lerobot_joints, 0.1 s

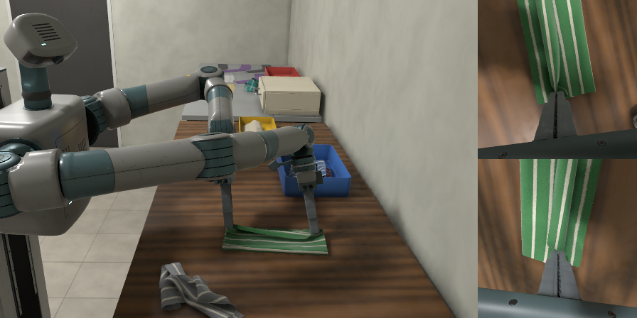R joints 95 -14 -105 43 -95 91 -122, 752 72 31, 21 -32 -92, 7 95 -31, 2. L joints 101 40 -105 126 -93 59 84, 513 83 30, 11 -33 -94, -6 -94 33, 2. Torso joints 567. Base. Camera 567 -1032 676, -3 93 -37, 100 4 2
{"right_j1.pos": 95.0, "right_j2.pos": -14.1, "right_j3.pos": -105.3, "right_j4.pos": 42.9, "right_j5.pos": -95.3, "right_j6.pos": 91.0, "right_j7.pos": -121.7, "right_grip.pos": 1, "left_j1.pos": 101.3, "left_j2.pos": 40.1, "left_j3.pos": -105.4, "left_j4.pos": 125.6, "left_j5.pos": -93.1, "left_j6.pos": 58.6, "left_j7.pos": 83.6, "left_grip.pos": 2, "t1.pos": 566.9, "forward.pos": 0.0, "left.pos": 0.0, "turn_left.pos": 0.0}

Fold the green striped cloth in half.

{"right_j1.pos": 94.2, "right_j2.pos": -15.8, "right_j3.pos": -106.1, "right_j4.pos": 40.5, "right_j5.pos": -96.0, "right_j6.pos": 90.7, "right_j7.pos": -122.2, "right_grip.pos": 0, "left_j1.pos": 100.2, "left_j2.pos": 41.4, "left_j3.pos": -105.8, "left_j4.pos": 125.6, "left_j5.pos": -93.7, "left_j6.pos": 57.9, "left_j7.pos": 82.0, "left_grip.pos": 0, "t1.pos": 567.0, "forward.pos": 0.0, "left.pos": -0.1, "turn_left.pos": 0.0}
